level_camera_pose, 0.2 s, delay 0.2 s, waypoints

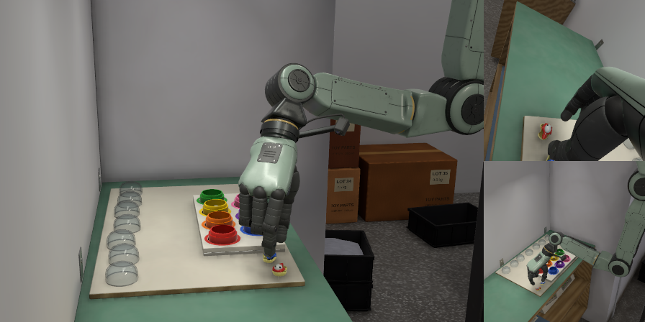R 57 397 936, 0 100 1, -37 1 -93, 21, tips 19 28 149, 20 84 151, 8 52 89, -13 49 79. Base. Camera 464, 0 27 96, 100 -1 0
R514599484500600501463501407021t500500500i500500500m500500500r500500500 B500500500

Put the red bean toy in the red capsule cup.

R515602483500600500462500407020r500500499
